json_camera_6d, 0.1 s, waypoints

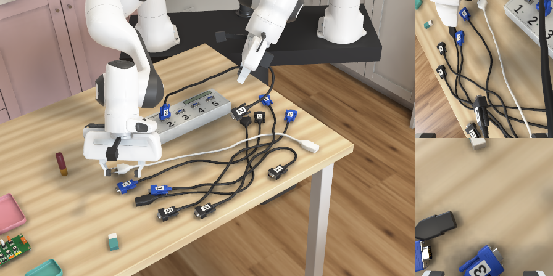R -221 89 1496, -1 99 16, -99 -3 12, 66. L 90 -165 1500, -42 86 28, 5 -28 96, 80. Camera 1852, -6 -78 -63
{"right": {"position": [-0.221, 0.089, 1.496], "rotation": [-0.123, 0.160, -0.979, -0.992, -0.034, 0.119], "gripper": 0.066}, "left": {"position": [0.090, -0.165, 1.500], "rotation": [-0.904, -0.421, -0.074, 0.052, -0.282, 0.958], "gripper": 0.080}}

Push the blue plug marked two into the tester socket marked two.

{"right": {"position": [-0.221, 0.089, 1.496], "rotation": [-0.121, 0.160, -0.980, -0.993, -0.028, 0.118], "gripper": 0.066}, "left": {"position": [0.072, -0.156, 1.518], "rotation": [-0.913, -0.345, -0.220, -0.103, -0.327, 0.940], "gripper": 0.080}}
